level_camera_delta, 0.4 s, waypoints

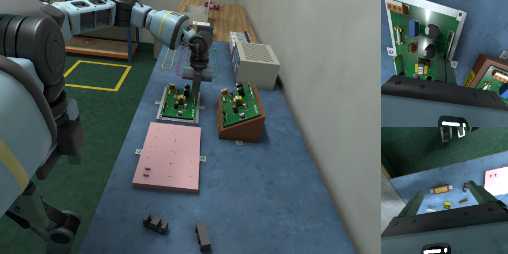R -168 324 274, 0 100 0, 5 0 100, 110. L 68 517 931, 0 100 0, 100 0 -6, 1. Base. Camera 545, 6 59 81, 100 -9 0

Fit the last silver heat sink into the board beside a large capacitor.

L501503499500500500499 B500500500
